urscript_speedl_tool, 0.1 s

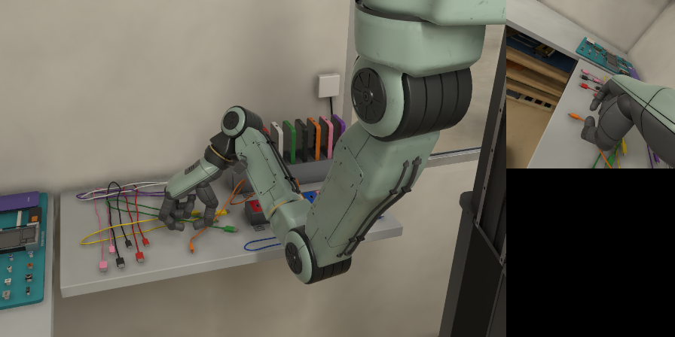R -147 726 1075, 0 99 -12, -100 -1 -10, 6, tips 22 39 129, 24 75 131, 8 52 89, -13 48 79. Camera 1612, 0 47 88, 100 1 0

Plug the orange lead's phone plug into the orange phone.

speedl(in_tool([0.002, 0.001, 0.035, 0.00, 0.00, 0.00]), a=5)
rq_move(244)
set_thumb([0.000, 0.000, 0.000])
set_index([0.000, 0.000, 0.000])
set_middle([0.000, 0.000, 0.000])
set_ring([0.000, 0.000, 0.000])
